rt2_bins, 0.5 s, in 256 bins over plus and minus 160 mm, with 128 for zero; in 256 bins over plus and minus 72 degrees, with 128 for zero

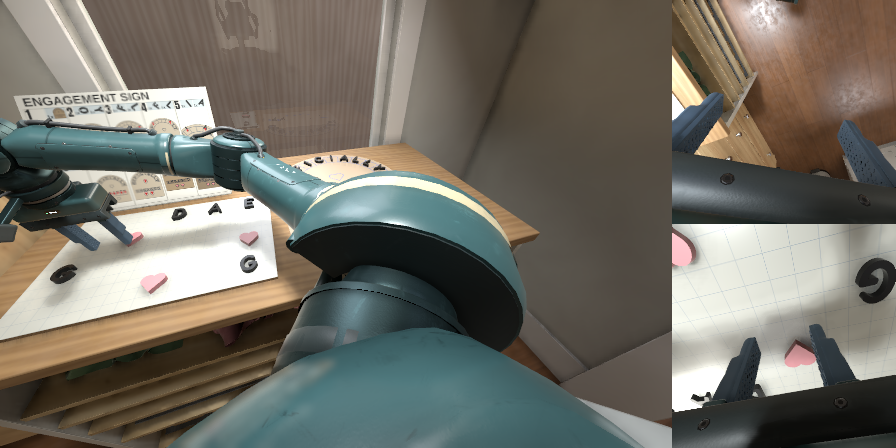R 587 -244 883, 8 -15 -99, 82 57 -2, 48. L 378 175 1136, 0 0 -100, 0 100 0, 110. Base. Head -72 40. Camera 56 -81 1196, 24 -73 -64, -95 -31 0

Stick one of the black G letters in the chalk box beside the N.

0 177 179 117 127 127 127 143 128 128 128 128 128 128 0 128 128 128 128 128
